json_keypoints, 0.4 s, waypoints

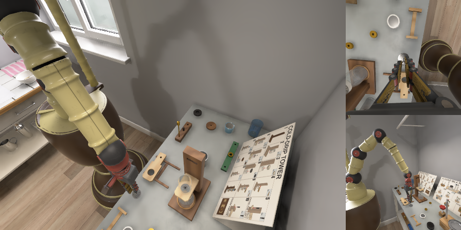R 503 -160 117, 0 -4 -100, -100 -8 0, 9. Base. Camera 827 -278 838, -39 56 -74, 87 49 -8
{"arm": {"points": [502.4, -155.6, 237.4, 516.8, -158.6, 117.4, 488.3, -161.0, 117.5]}, "base": [0.0, 0.0, 0.000]}

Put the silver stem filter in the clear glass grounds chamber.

{"arm": {"points": [557.8, -117.8, 381.4, 567.6, -120.2, 261.4, 547.6, -120.7, 261.4]}, "base": [-0.1, 0.0, 0.000]}
